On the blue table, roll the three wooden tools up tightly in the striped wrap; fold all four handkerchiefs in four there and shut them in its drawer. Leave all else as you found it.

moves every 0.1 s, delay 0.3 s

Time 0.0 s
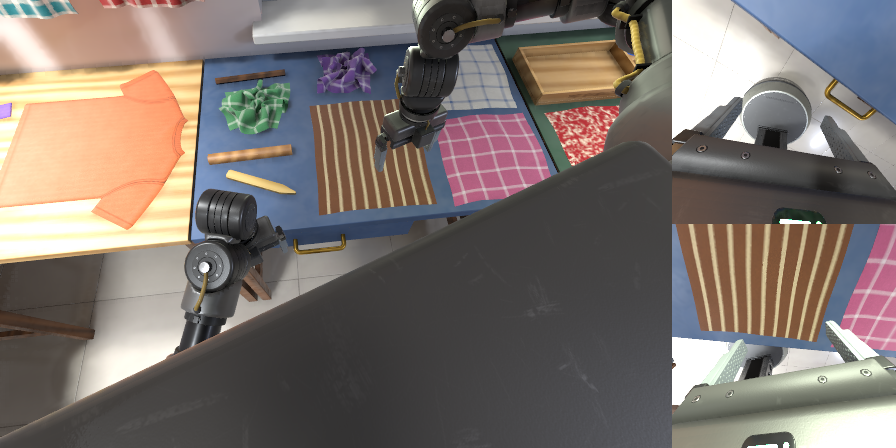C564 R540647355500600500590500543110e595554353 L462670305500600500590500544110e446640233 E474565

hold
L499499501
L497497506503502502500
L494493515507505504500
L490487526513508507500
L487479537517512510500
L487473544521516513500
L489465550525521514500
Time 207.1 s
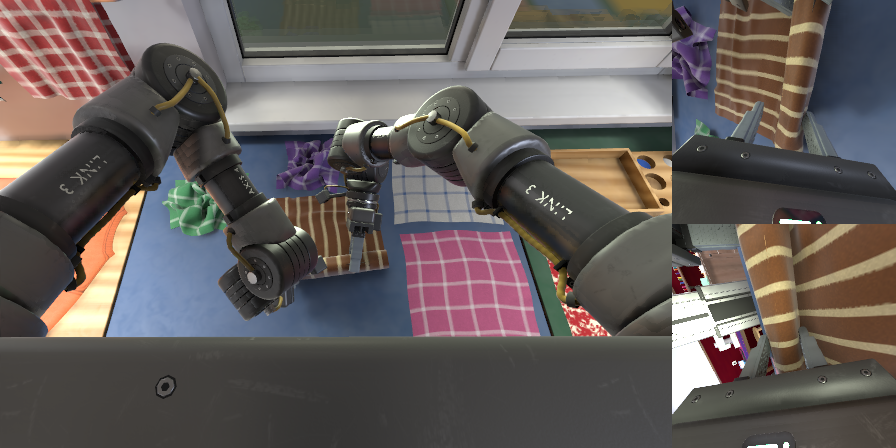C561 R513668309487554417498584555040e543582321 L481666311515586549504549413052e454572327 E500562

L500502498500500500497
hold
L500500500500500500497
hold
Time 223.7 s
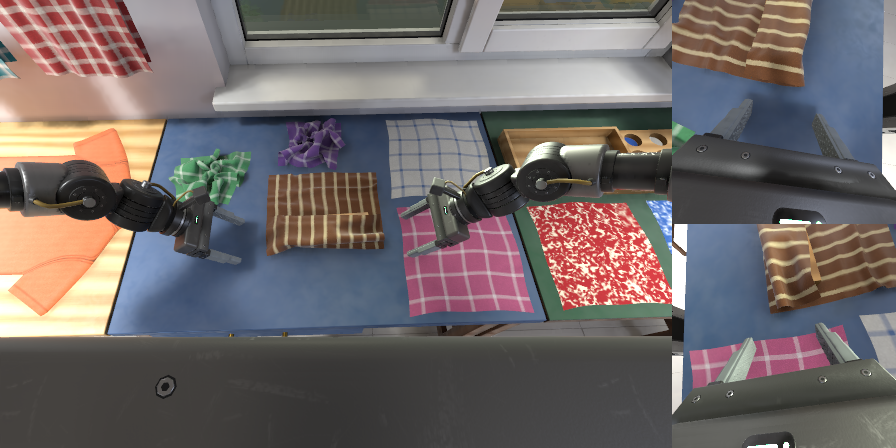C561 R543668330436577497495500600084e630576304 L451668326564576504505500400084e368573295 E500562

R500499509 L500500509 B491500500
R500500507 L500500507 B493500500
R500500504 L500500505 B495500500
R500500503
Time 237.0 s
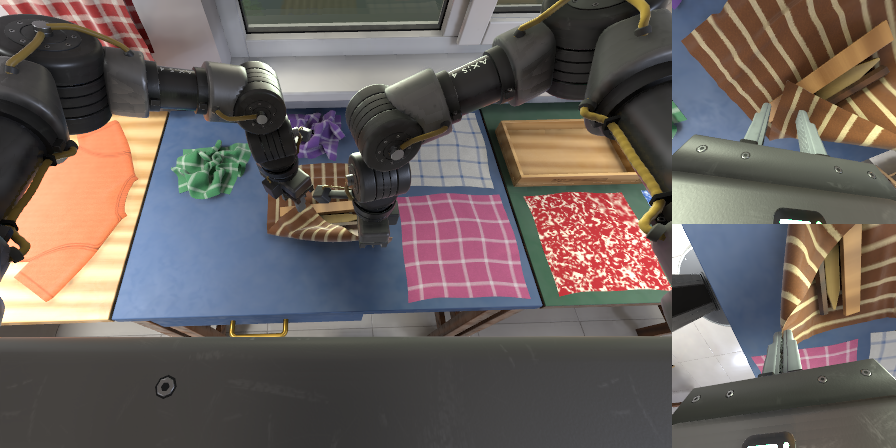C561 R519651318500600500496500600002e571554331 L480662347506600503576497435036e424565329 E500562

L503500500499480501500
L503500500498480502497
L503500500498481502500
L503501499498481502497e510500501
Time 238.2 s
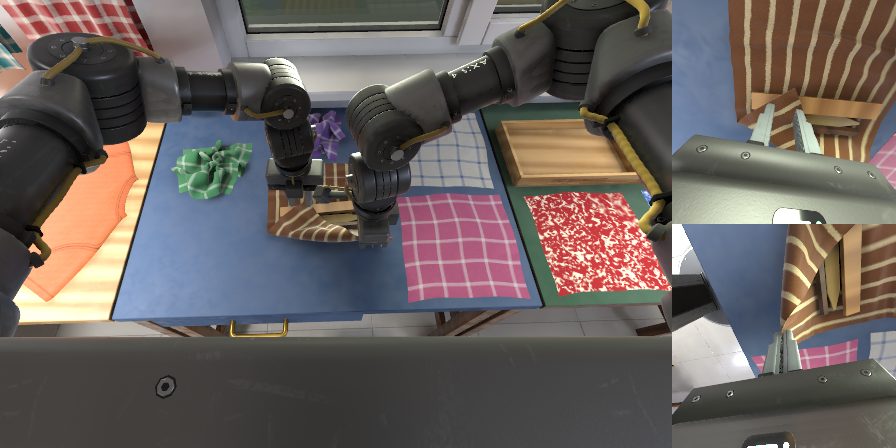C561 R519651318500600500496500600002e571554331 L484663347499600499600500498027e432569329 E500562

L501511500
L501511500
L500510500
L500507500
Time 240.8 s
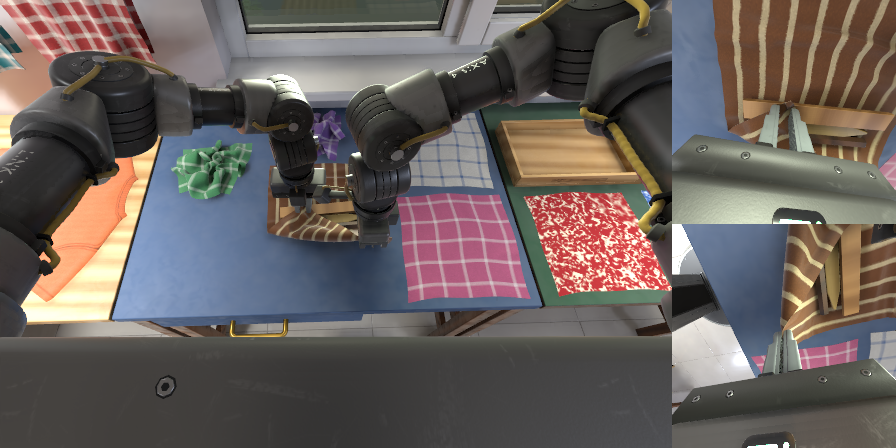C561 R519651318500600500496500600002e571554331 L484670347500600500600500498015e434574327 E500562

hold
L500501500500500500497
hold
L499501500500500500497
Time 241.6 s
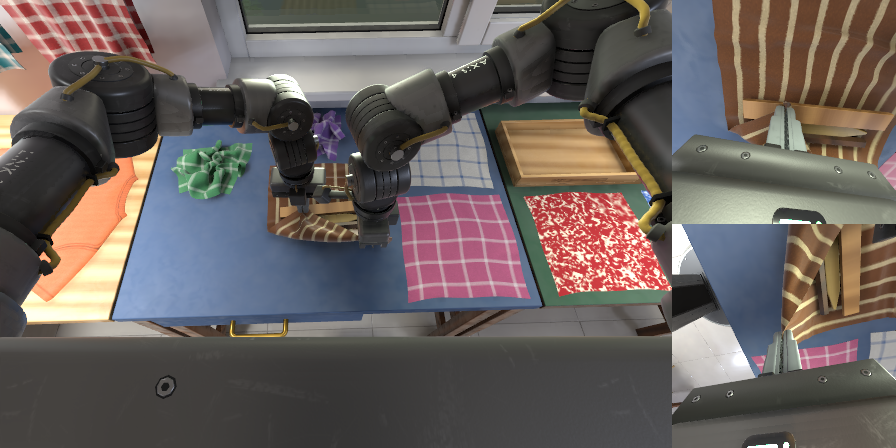C561 R519651318500600500496500600002e571554331 L484670347500600500600500498002e434574328 E500562

hold
hold
L499501500500500500506
hold
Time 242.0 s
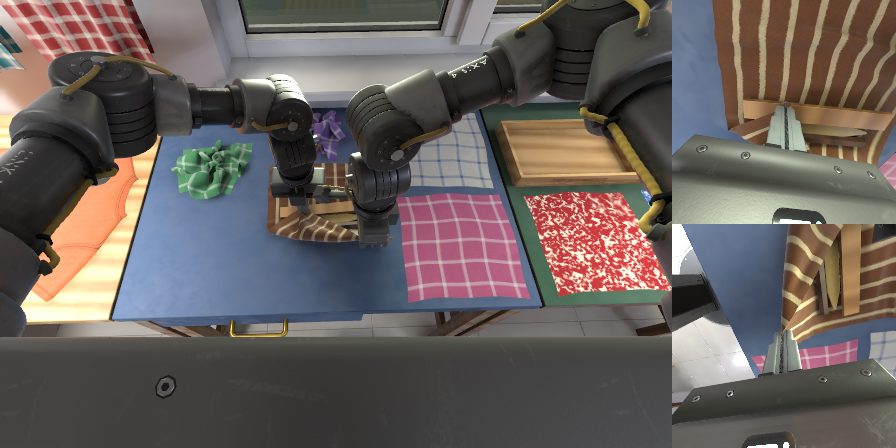C561 R519651318500600500496500600002e571554331 L484670347500600500600500498002e433574327 E500562

hold
hold
hold
hold
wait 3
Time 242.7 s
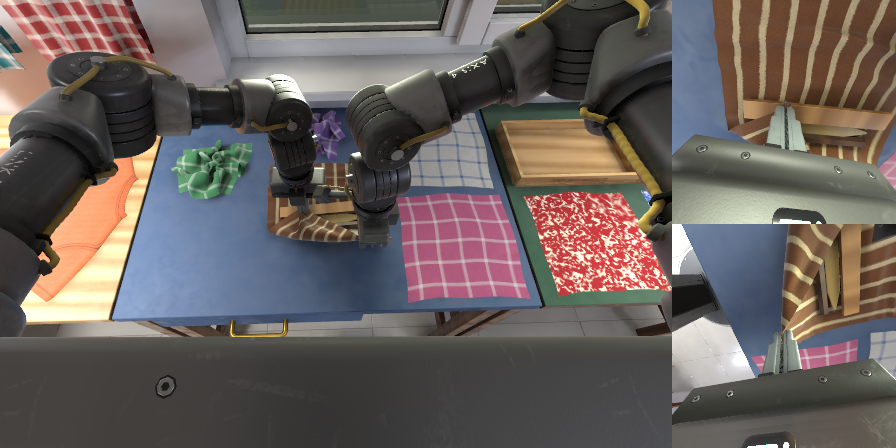C561 R519651318500600500496500600002e571554331 L484670347500600500600500498002e433574327 E500562

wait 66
L497493496502504500500
L494485493504508500500
L491479490505512500500
R500500499 L490478489506513500500
R501500499 L489479486507513499500
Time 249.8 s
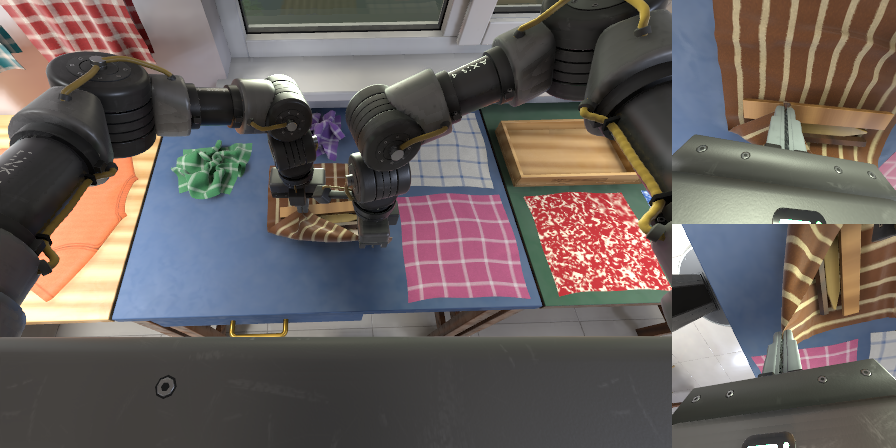C561 R519651318500600500496500600002e571554331 L484669346500600501600500497002e432574327 E500562

L489481484509513497500
R501500499 L487482481510514496500e469488496
R500501498 L486484479510514496500
R500502497 L487486477510514496500
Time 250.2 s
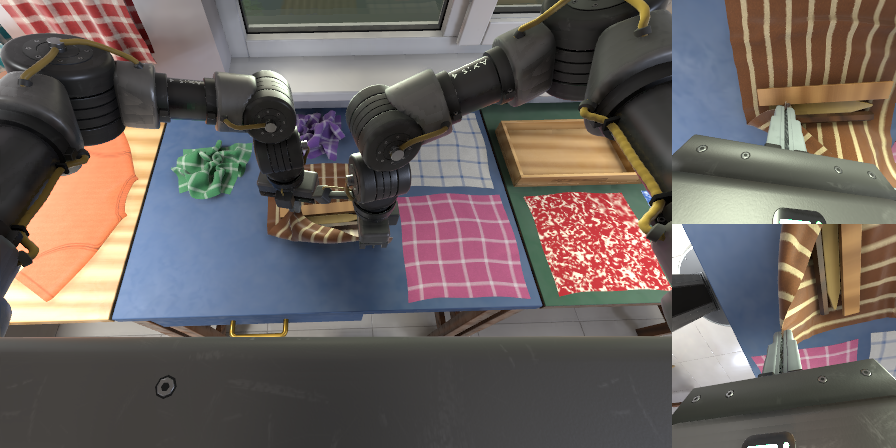C561 R519651318500600500496500600002e571554331 L480661342502600509598500480002e424568328 E500562

R501502497 L488489476511514496500
R501503496501500500500 L490494475512514495500
R501504493502500500500 L492499475512513493500
R501507489504500500500 L494504473512512491500
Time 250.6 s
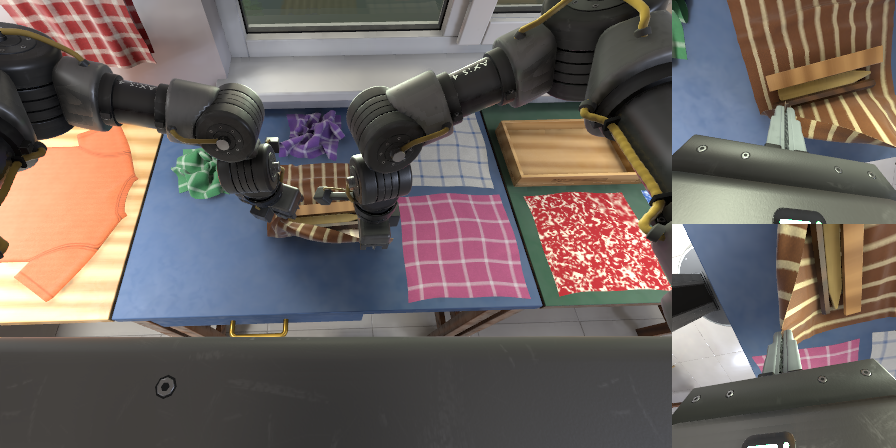C561 R519652317500600500496500600002e571554331 L475654334510597522592499462002e412565326 E500562

R501509487506500500500 L495507473512510491500
R501510486507500500500 L496509475512509491500
R501509486506500500500 L497510478511508492500
R501510487506500500500 L497511481509507493500
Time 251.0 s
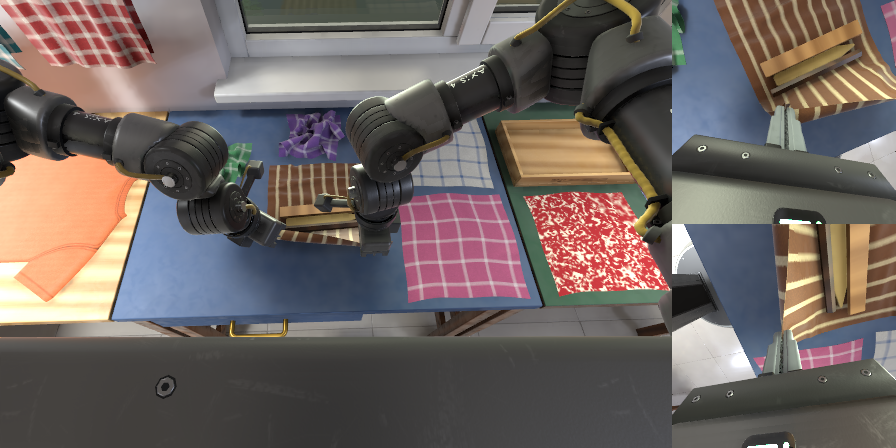C561 R519653315499600503496497600002e570556331 L472653324524591535584499446002e398571319 E500562

R502512488507500500500 L497511483509506494500
R503513488508500500500 L497512485509506494500
R503516488508500500500 L496515486510506493500
R502519490509500500500 L496518488509505493500
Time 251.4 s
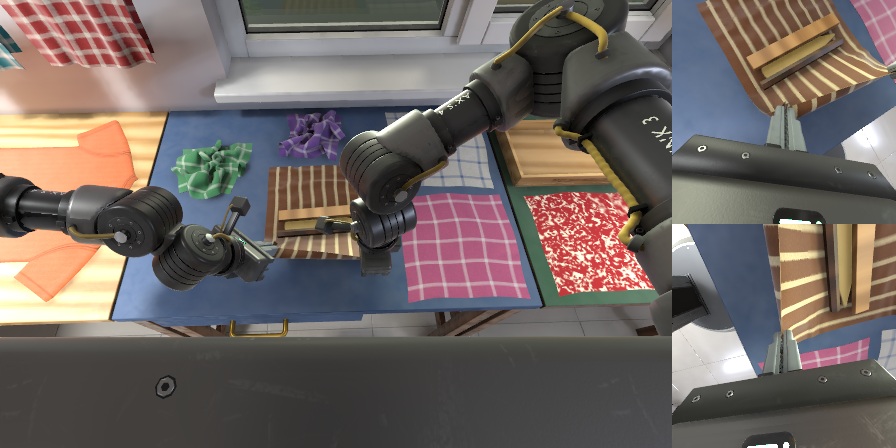C561 R519657309499599511496489599002e565560330 L471657315537582543577498436002e379589298 E500562

R502522491509500500500e470518492 L496521489509504493500e492518456
R502523493509500499500e464513491 L497522491508504494500e497513469
R502520495508500499500e468512491 L498520492506503495500
R502517496507500500500e477515491 L498517493505502496500
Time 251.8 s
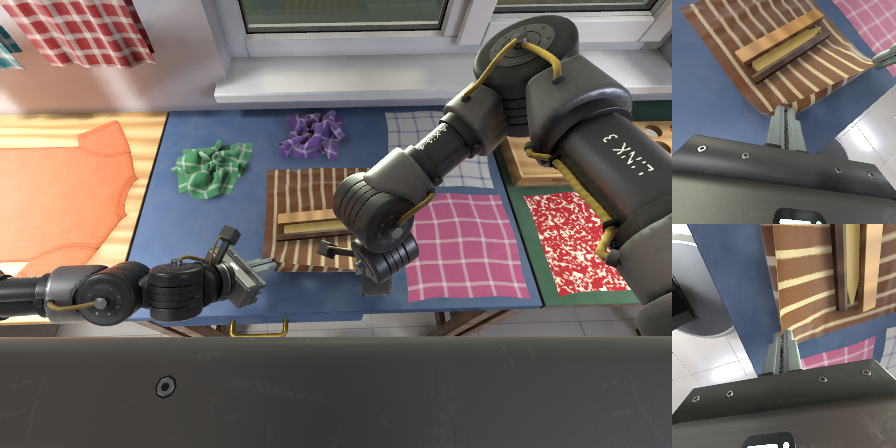C561 R520663305498598522496478597002e558567329 L470663308548573548571499430002e369604271 E500562

R502510497 L499511495
R502505499
hold
R502501500500500499500
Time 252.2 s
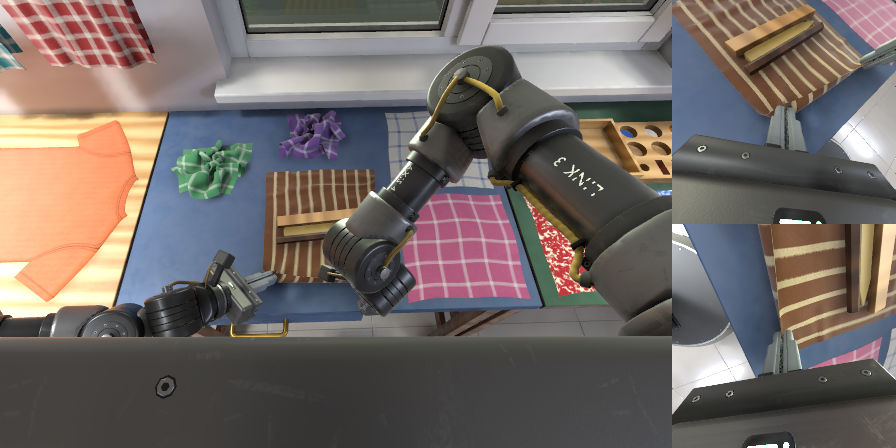C561 R520672302498594533496467594002e547573325 L470670305556565551568499427002e369608262 E500562

hold
R502500500500500499510 L499501501500500501510
R501500501500500499507 L499502502500500501506
R501501501500501499511 L500503502500500500511
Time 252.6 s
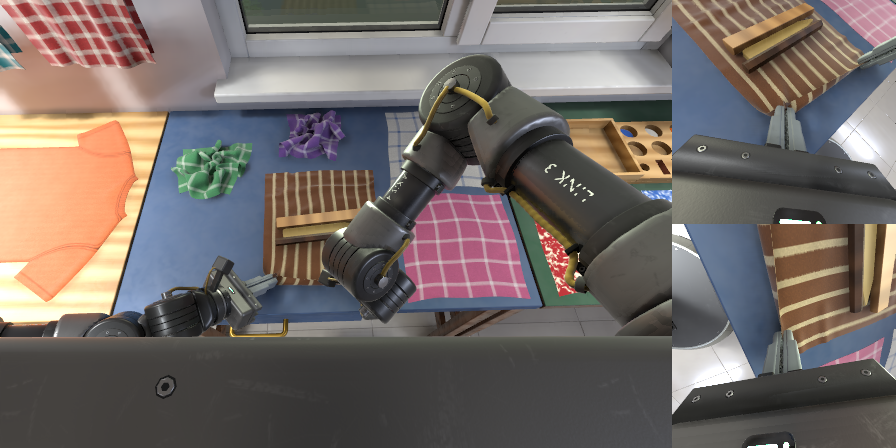C561 R520673302498594534496466594002e545574324 L470671304556564552568500427002e369608260 E500562

R499501501 L502502502
R499501499500500500507 L502502501500500500511
R499500496 L500501499
R500500493 L498500497500500500504
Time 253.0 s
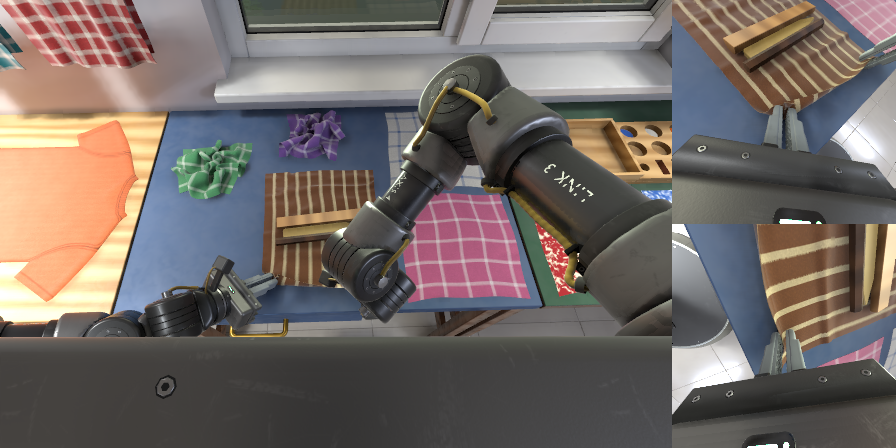C561 R520673302498594534496466594007e545574324 L470672304556565552568500427007e369608261 E500562

R500500491 L496499495
R501498491500500500505 L494498494500501501503
R501494492 L494496493498503503500
R501490494500500500505 L494492493496505505504
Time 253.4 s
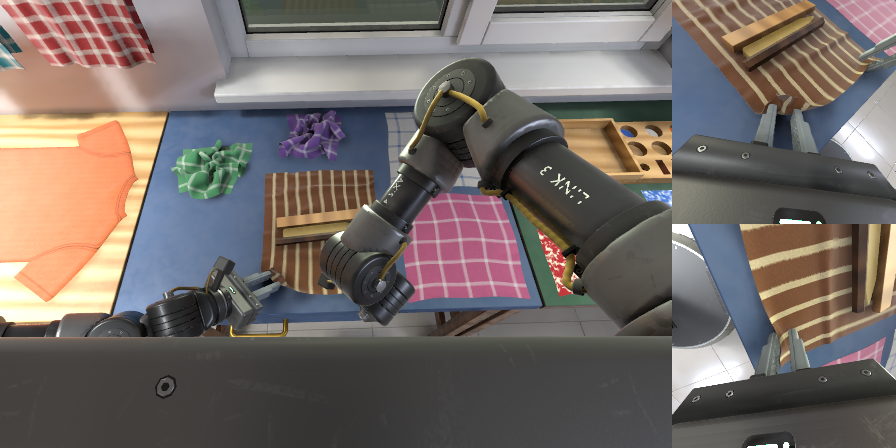C561 R520673301498594534496466594014e543575324 L470672304556565552568500427022e369609260 E500562

R500485497 L494488493494508507500
R500483499500500500504 L495486495493510509503
R499484502499500500500 L497486497494513511500
R499486507498501501503 L500486501495515511500
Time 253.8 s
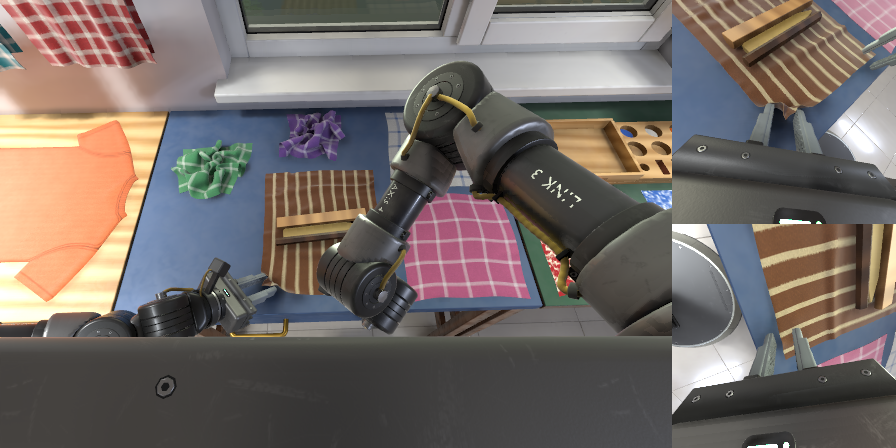C561 R520671298498594534496466594024e540575323 L468671302556568548565500424029e366605261 E500562

R499488514496501502500 L503487506497516511500
R498489521494501503503 L505488511498516512503
R496490527493501504500 L506490515499516512500
R495490531492501505503 L507490519499517512500
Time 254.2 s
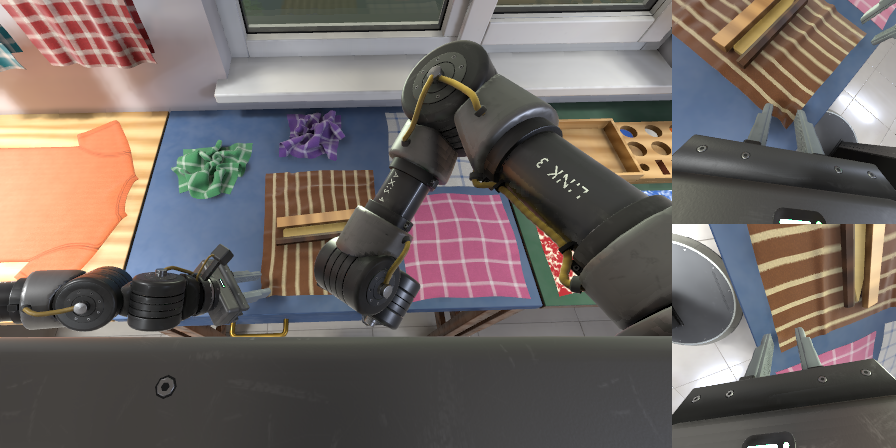C561 R520665299498594533496467594031e540569325 L466665300553578534552502415032e365596273 E500562

R494491535492501506500e556486507 L508491521499517512500
R493492538491501506504e550486504 L509491523499517512504
R492493540491501506500 L510493524498516512500
R492494540491501506503 L510494525498515511500e538475541
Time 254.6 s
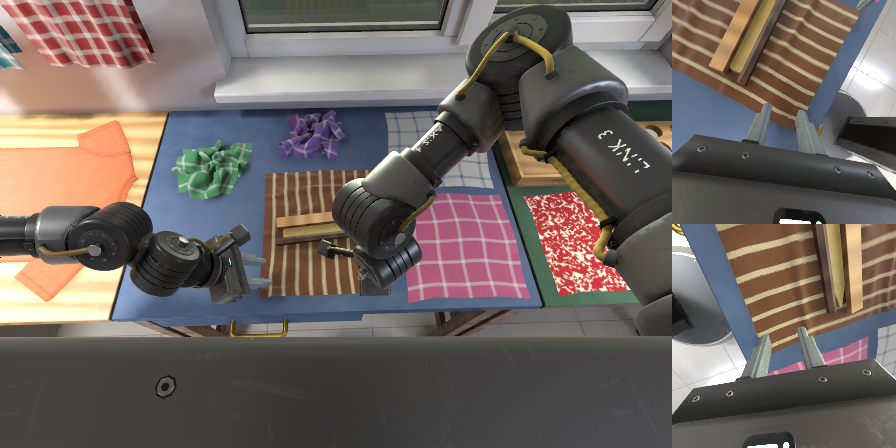C561 R518661308494597524499475597037e559563329 L468661305547586522531507405035e372588292 E500562

R492495540492501506500 L510496525498514511500
R491499538493500504500 L510499523498511510500
R490502537494500502500 L512502523496506511500
R489505535494500501500 L512505521494502511500
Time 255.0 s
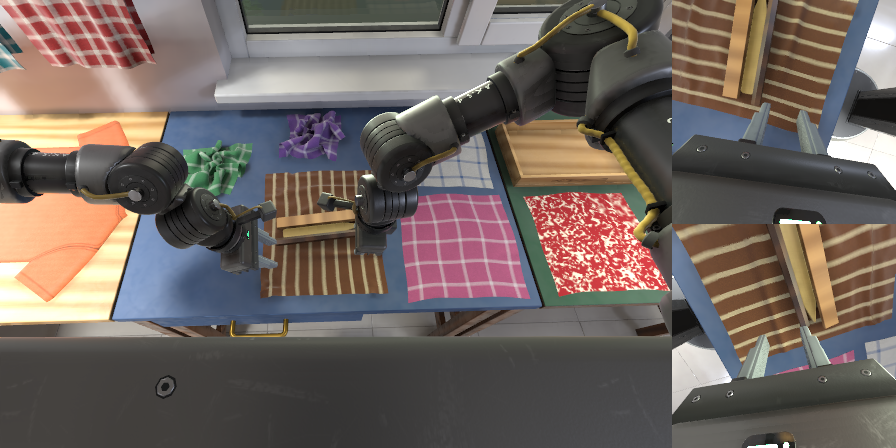C561 R515658324487598513502487599044e575559330 L472658315537592512508509401039e386579309 E500562

R490507532495500501500 L511507519494500510500
R492507525497500501500 L509506515496500507500
R495503513 L505503508498500504500
hold
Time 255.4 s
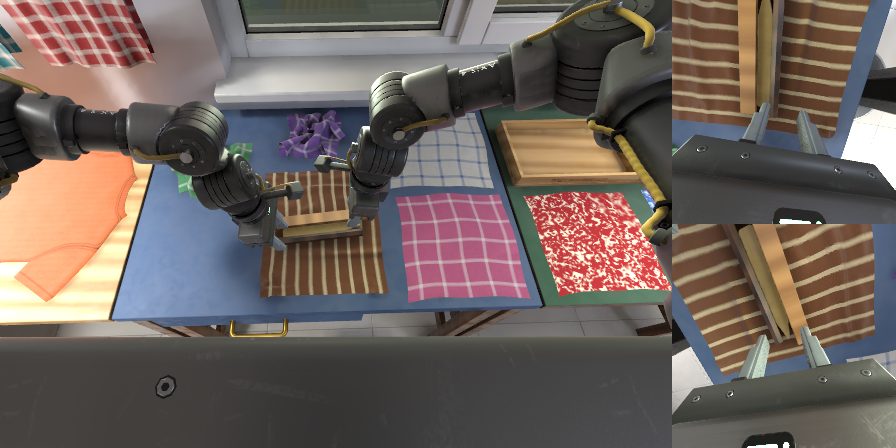C561 R512658338483598503502497600044e576559330 L476658324524597503497504400039e402573320 E500562

L499500499
R500500499
hold
hold
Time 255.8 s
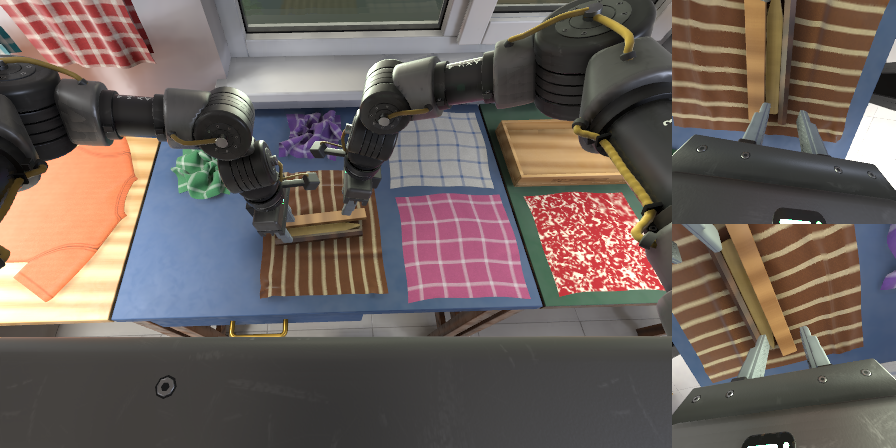C561 R509660345482598500502500600044e573561330 L479660328517598499497500400039e409572323 E500562

hold
R500501499
hold
hold
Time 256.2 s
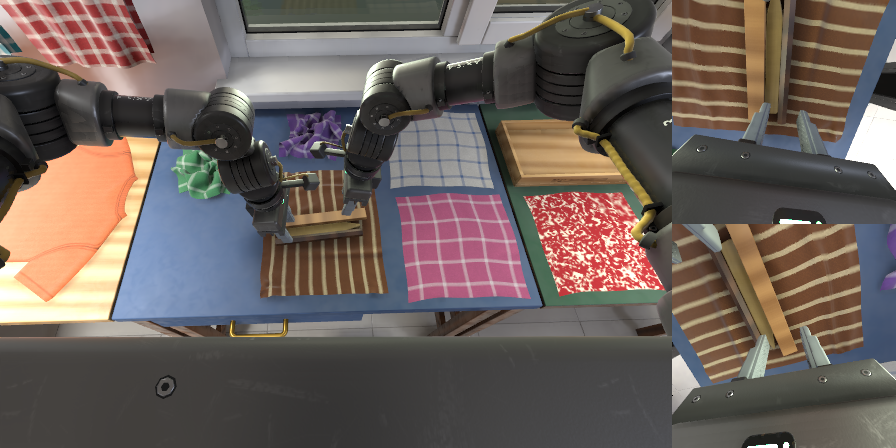C561 R509660345482598501502500600044e573561330 L479660328517598499497500400039e409572323 E500562

hold
R501503499500500497500e490497501 L501503500500500503497
R502507498500501494497 L502507500500500505500
R502510497500501493500 L504510500501500507496
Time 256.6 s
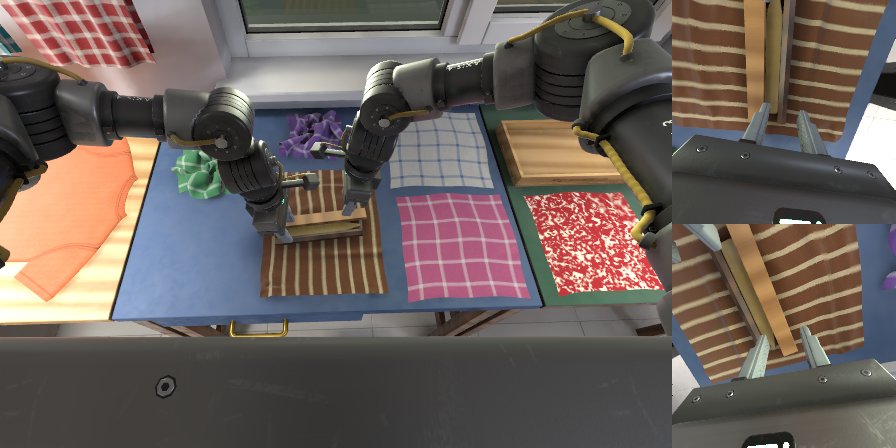C561 R509660345482598501502500600044e573561330 L479660328517598499497500400039e409572323 E500562

R503511497499501492500 L503512501501501508494
R503512497499500493500 L504512500500501507496
R502511497500500494500 L503511500500501506500
R502511498500500495500 L502511500500500505500
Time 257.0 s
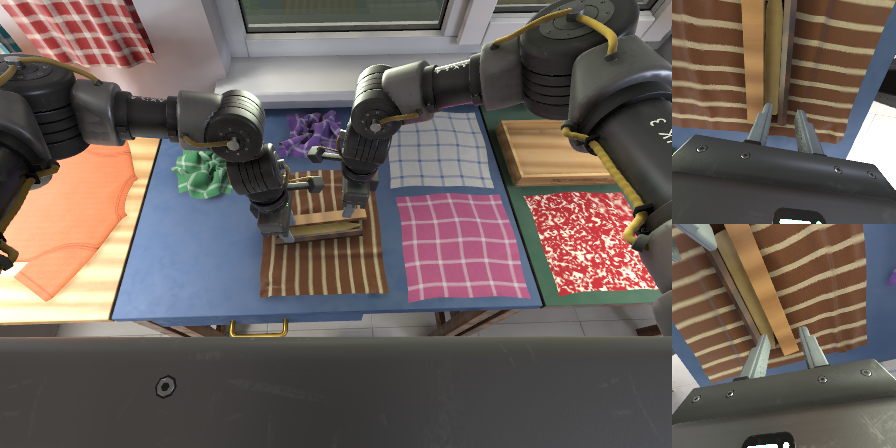C561 R510662344488599501503500600041e568561330 L479662328512599500497500400032e414573325 E500562

R500510500500500496500 L501510500
R500510500500500497497 L500510499500500503500
R500509500 L500509500
R500508500 L500508500
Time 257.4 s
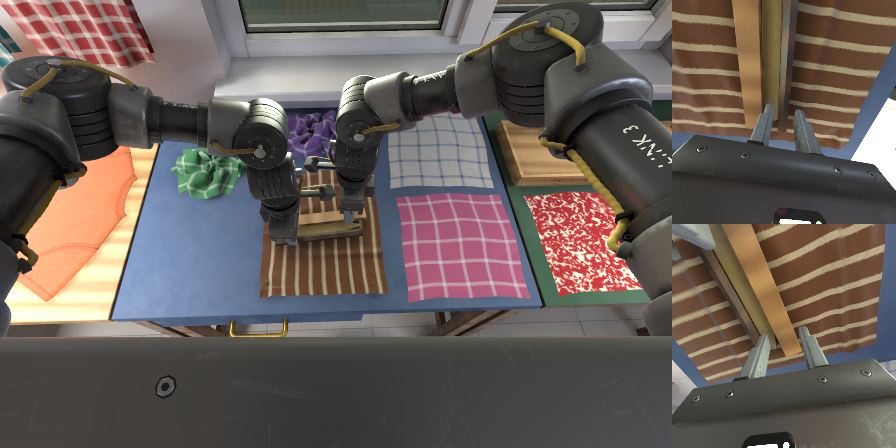C561 R511667343497600500503500600041e562563330 L480667328503600500496500400028e422574326 E500562

R500506500500500499500 L501505500500500501500
L500503500
hold
hold
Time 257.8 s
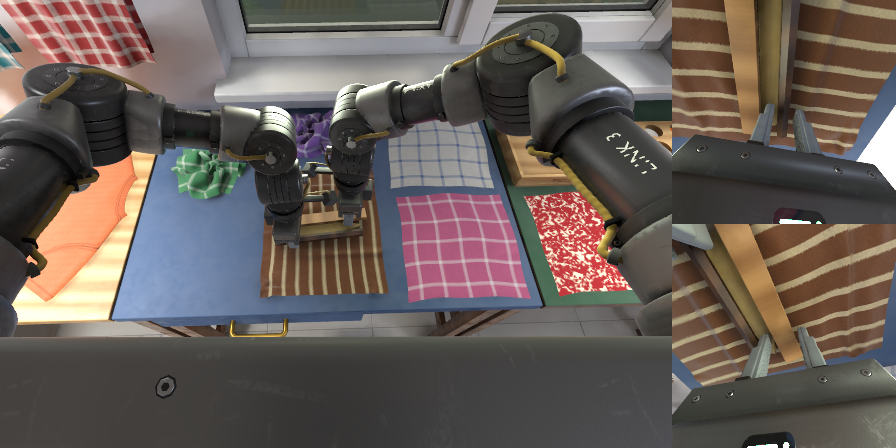C561 R511671343499600500503500600038e559566329 L481671328501600500496500400028e425577326 E500562

hold
R500500500500500500494 L501499500501500500494
hold
L500500499500500500494
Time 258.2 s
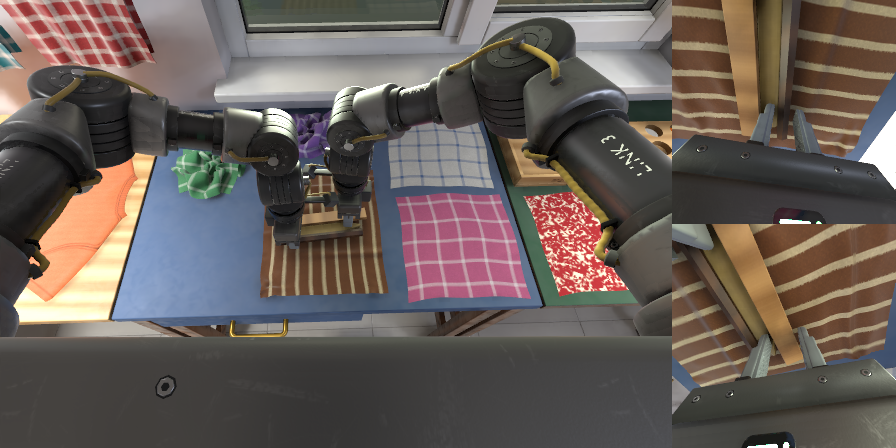C561 R511672343500600500503500600038e558567329 L481671328500600500496500400028e426577326 E500562

R500500500500500500494 L500500499500500500494
L500500500500500500494
R500499500500500500494 L500500500500500500494
hold
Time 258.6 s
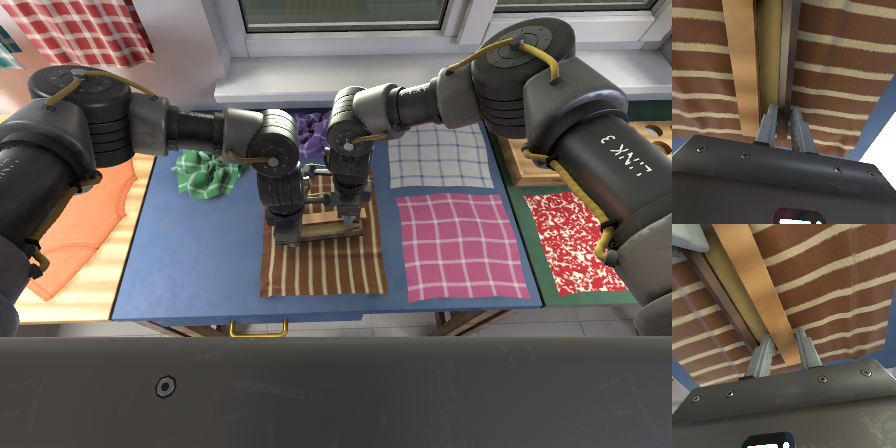C561 R511672343500600500503500600029e558567329 L481671328500600500496500400016e426577326 E500562

R500500500501500500494 L500500500500500500495
L500500500500500500504
R500500499
hold
hold
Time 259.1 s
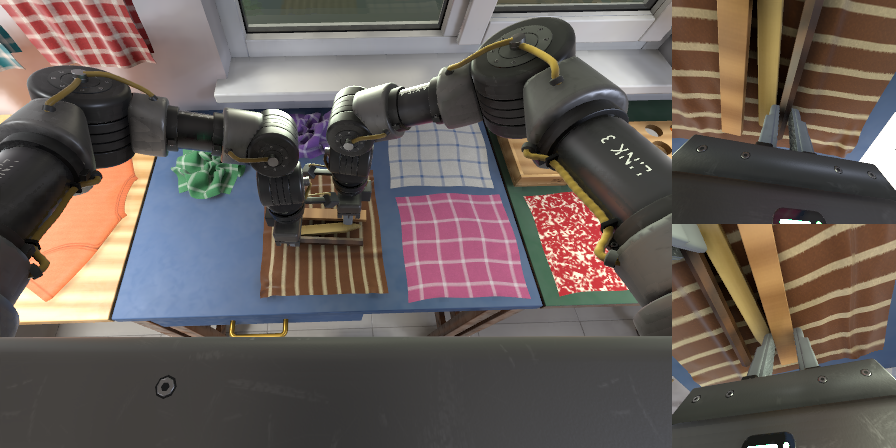C561 R511672343500600500503500600027e558566329 L481671328500600500496500400015e426577326 E500562

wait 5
R500499500
hold
hold
hold
R500494499 L500497498
R500489499 L500494496500499500500e501493502
R500487499500499500500 L500492494500498500500e502490503
R500489497499498500500 L501494492500498500500e502490503
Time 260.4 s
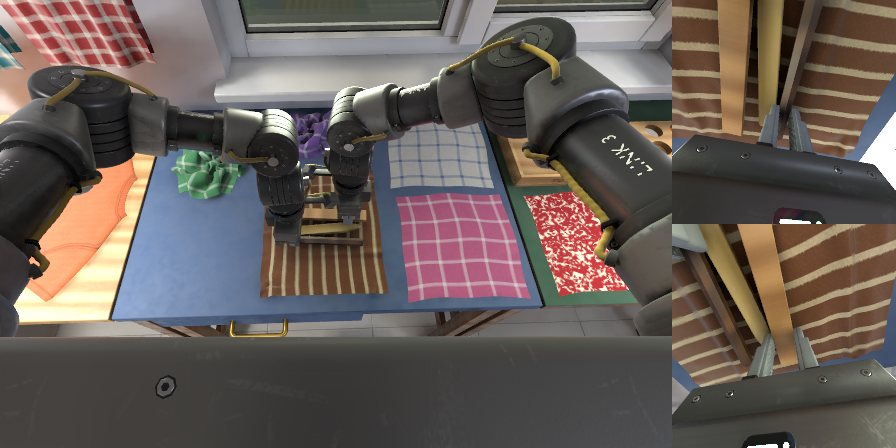C561 R511671343500600500503500600027e558566329 L481671328500600500496500400015e426577326 E500562

R500493492499497500500 L501496488500498500500e503491503
R500496486500497501500 L501498484500497500500e503495502
R501499477500497501500 L502499479500497500500
R502499470500497500500 L502499476499497500500
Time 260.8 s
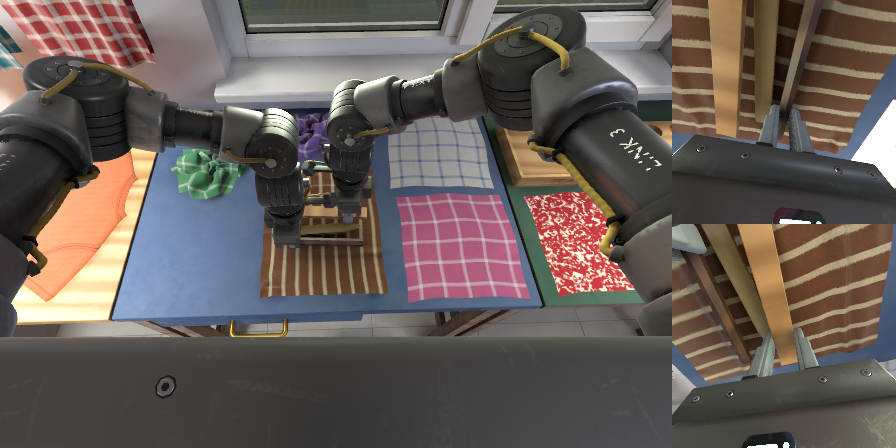C561 R511667343500600500502500600027e559564329 L481669326500600500498500400015e426575327 E500562

R502500466500497500500e503500500 L503499475499497500500
R501500467500497500500e501500500 L502500477e507499501
R501502470e500502500 L502501479500499500500e509493503
R501504473 L501502483e509496502
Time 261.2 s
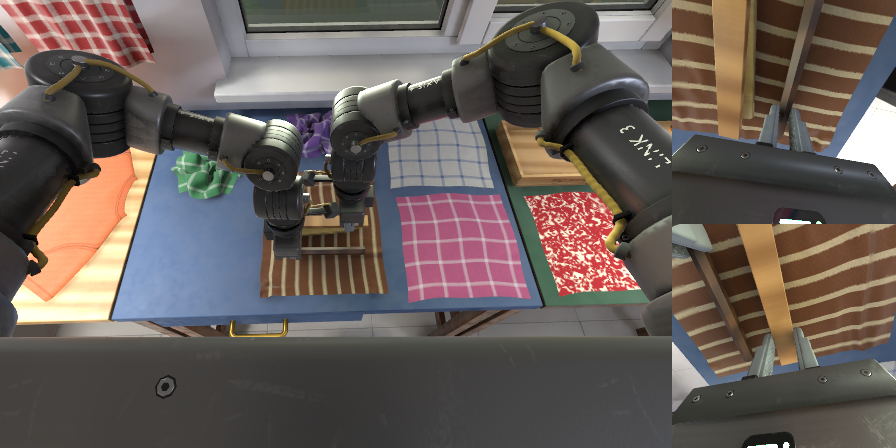C561 R511666334500600500498500600027e562563330 L481668318500600500502500400015e427574327 E500562

R501505478 L502502487
R501507482 L501503490
R500507490 L500504494
R500507495 L500504498
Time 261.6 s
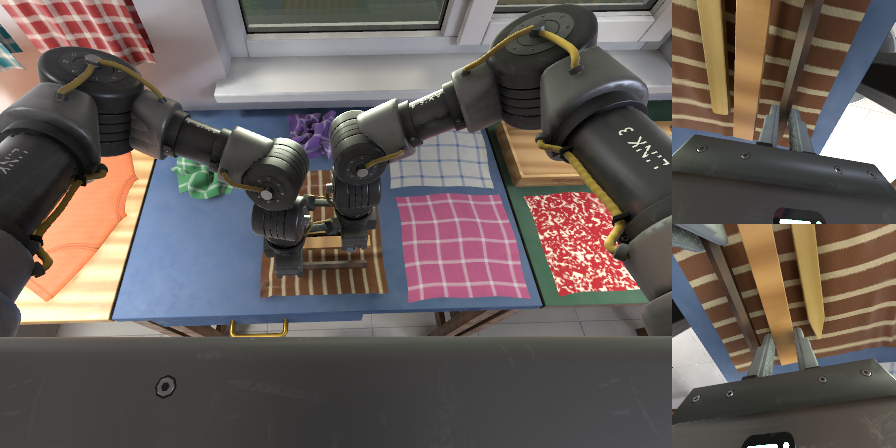C561 R512667323500600500495500600027e562564330 L482669310500600500504500400015e430573328 E500562

R500505500 L500504500
R500505500 L500503500
L500502500
hold
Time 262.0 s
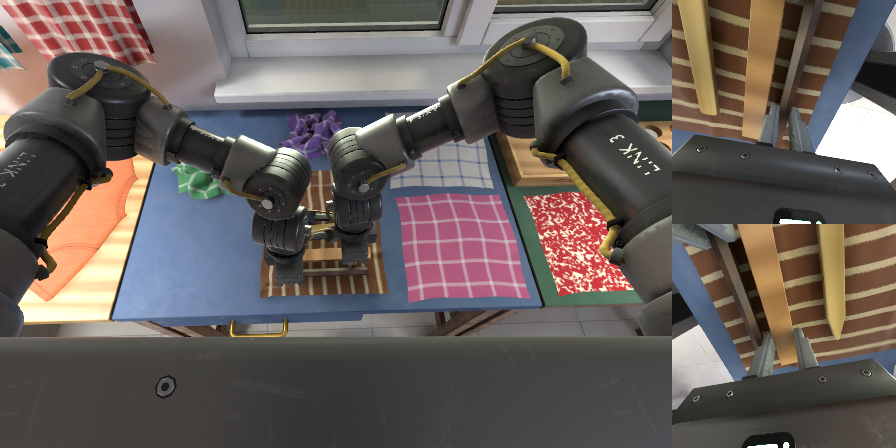C561 R512670318500600500495500600027e561567329 L482671307500600500504500400015e431575327 E500562

hold
hold
R501500500500500500508 L500500500500500500508
hold
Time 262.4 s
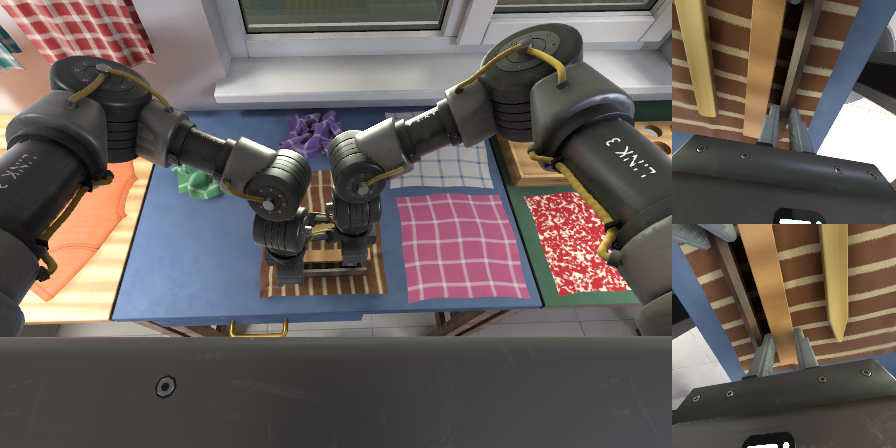C561 R512671318500600500495500600027e561568329 L482671307500600500504500400015e431576327 E500562

R500500500500500500510 L500500500500500500510
R500500500500500500504 L500500499500500500504
R500496500500500500497 L500497499500500500497
R500491500 L499491500
R500489499500500500508 L499488502500500500518
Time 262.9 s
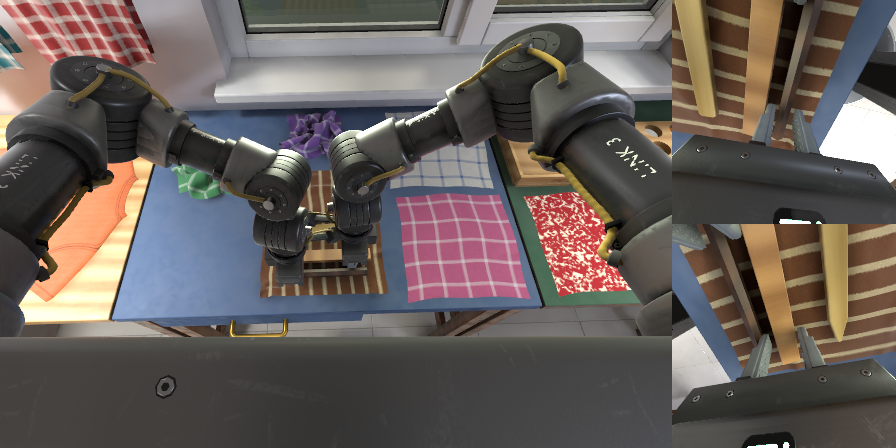C561 R512671318500600500495500600037e561568329 L482671308500600500504500400025e431576327 E500562

R500493497 L498492504
R500496495500500500519 L498496507500500500517
R500498493 L497498510
R500498492500500500511 L498499511500500500517
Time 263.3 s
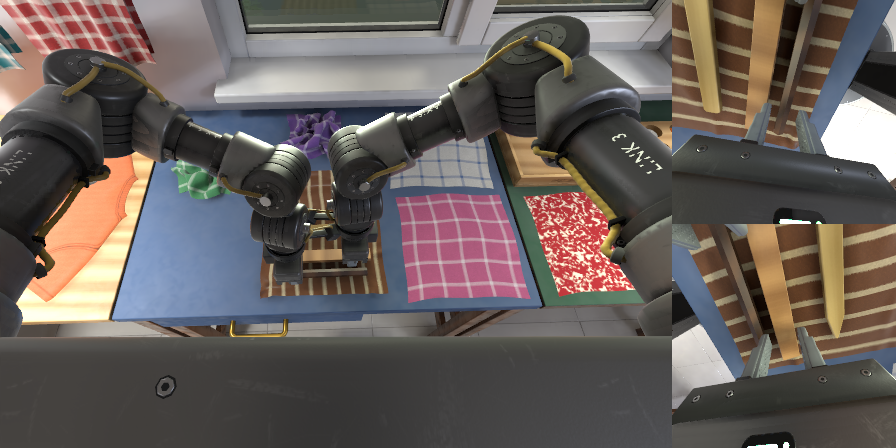C561 R512668318500600500495500600038e562566329 L482668308500600500504500400037e431574327 E500562

R500499493 L498500509
R500501495 L499501506
R500503497 L499502503
R500506499 L500506501
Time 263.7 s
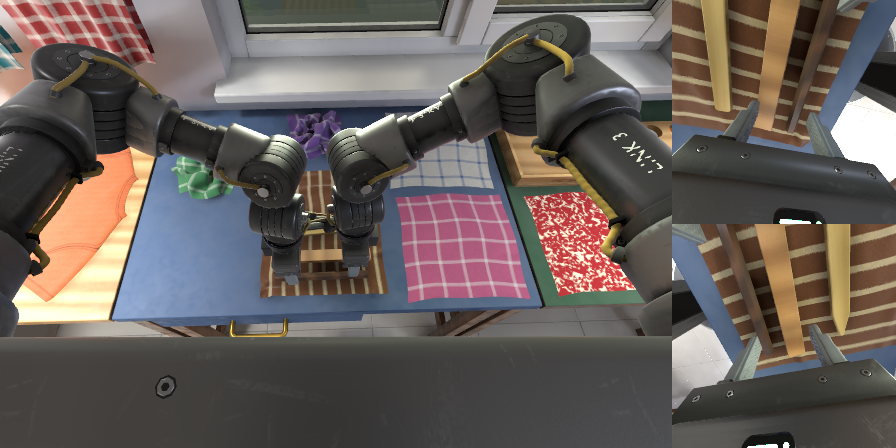C561 R512668315500600500495500600067e562566329 L481668311500600500504500400068e429572328 E500562

R500509500 L500509500
R500511500 L500511499
R500510500 L500510500
R500507500 L500507500
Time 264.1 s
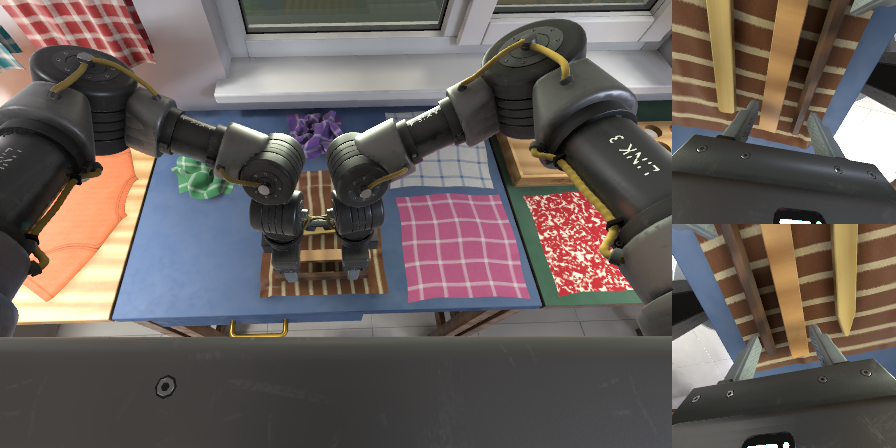C561 R512669314500600500495500600067e561567329 L481669313500600500504500400068e429573327 E500562

L500504500
hold
R501500500
R501500500500500500497 L500499500500500500497
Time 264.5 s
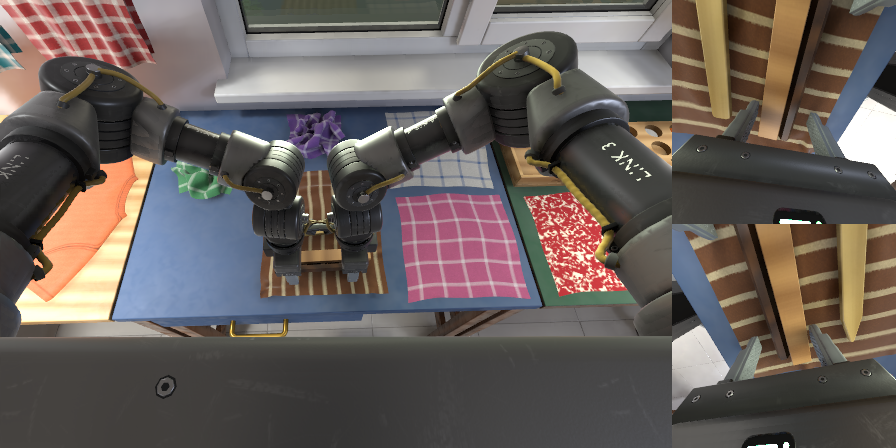C561 R512673314500600500495500600067e561570328 L481673313500600500504500400068e429576327 E500562

L500499500500500500496
R500500500500500500496
hold
hold
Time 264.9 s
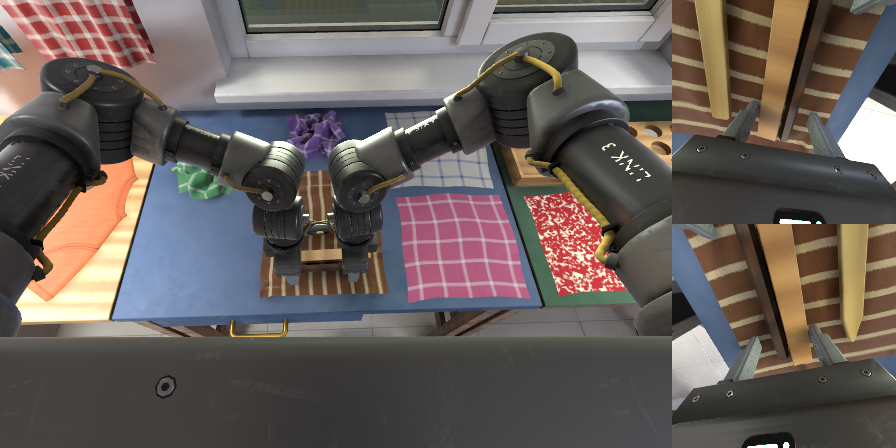C561 R512673314500600500495500600066e561570328 L481673313500600500504500400068e429576327 E500562

hold
hold
hold
R500500499500500500497 L500500500500500500497
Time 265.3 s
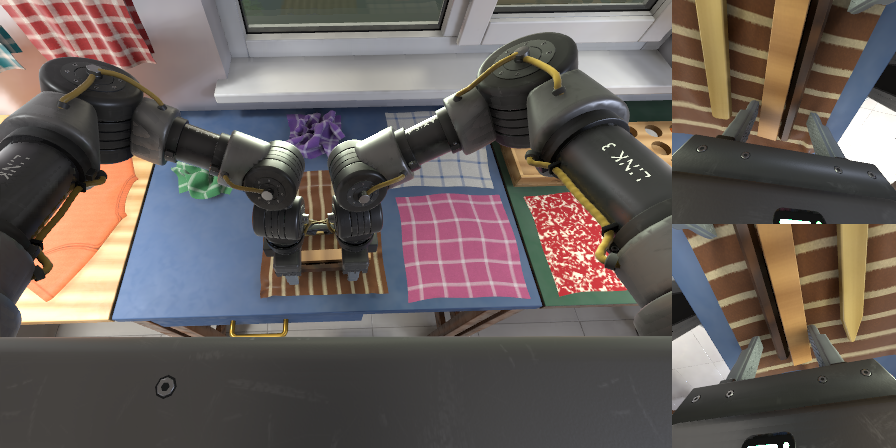C561 R512673314500600500495500600063e561570328 L481673313500600500504500400067e429576327 E500562

hold
R500500500500500500496
hold
R500500500500500500497 L500500499500500500497
